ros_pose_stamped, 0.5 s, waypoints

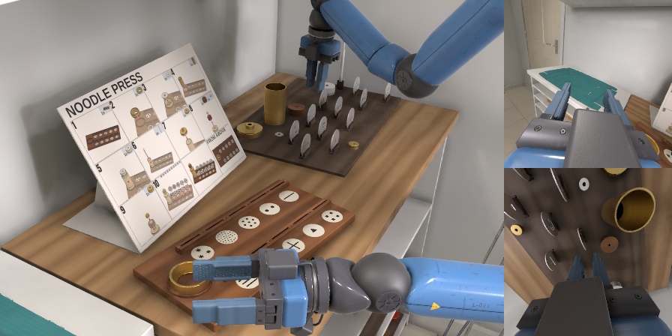R 467 -569 116, 5 -1 -100, 90 -44 4, 20. L 533 336 191, 97 26 0, 26 -97 0, 63. Base. Camera 384 842 670, 15 -85 -50, -98 -18 1
right_pose: {position: {x: 0.4672, y: -0.5695, z: 0.1163}, orientation: {x: 0.849, y: 0.528, z: 0.017, w: 0.015}}
right_gripper: {position: 0.0203}
left_pose: {position: {x: 0.5328, y: 0.3361, z: 0.1913}, orientation: {x: -0.700, y: -0.093, z: -0.702, w: 0.094}}
left_gripper: {position: 0.0629}
base: {forward: 0.0000, left: 0.0000, turn_left: 0.000}

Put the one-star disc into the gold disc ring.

right_pose: {position: {x: 0.4490, y: -0.6590, z: 0.0964}, orientation: {x: 0.803, y: 0.595, z: -0.002, w: 0.000}}
left_pose: {position: {x: 0.5328, y: 0.3362, z: 0.1913}, orientation: {x: -0.700, y: -0.093, z: -0.702, w: 0.094}}
base: {forward: -0.0002, left: 0.0000, turn_left: 0.000}
